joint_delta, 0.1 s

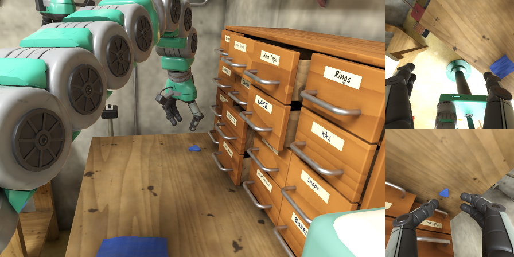R joints -12 22 -6 2 4 29 -68, 830 99 101, 29 11 -95, -7 99 10, 41, tips 0 -30 145, 12 28 146, -12 28 146. L joints -1 6 1 15 -1 34 90, 559 214 281, 0 0 -100, 0 -100 0, 126, tips 0 75 145, 12 -74 147, -12 -74 147. Camera 263 -425 404, 70 60 -38, 67 -74 5

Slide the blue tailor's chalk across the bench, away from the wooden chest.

R498519498484487494508501t500499500i500501500m500501500
